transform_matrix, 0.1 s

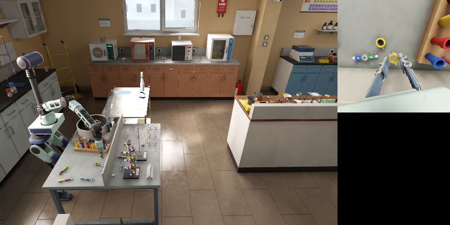R 586 -313 68, 2 0 -100, -29 96 -1, 33. Base. Camera 1115 -1753 1351, 4 86 -51, 100 -4 1
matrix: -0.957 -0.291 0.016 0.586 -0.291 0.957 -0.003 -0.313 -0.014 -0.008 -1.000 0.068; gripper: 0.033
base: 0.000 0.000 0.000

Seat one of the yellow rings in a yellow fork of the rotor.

matrix: -0.988 -0.155 0.006 0.559 -0.155 0.988 -0.005 -0.275 -0.006 -0.006 -1.000 0.110; gripper: 0.026
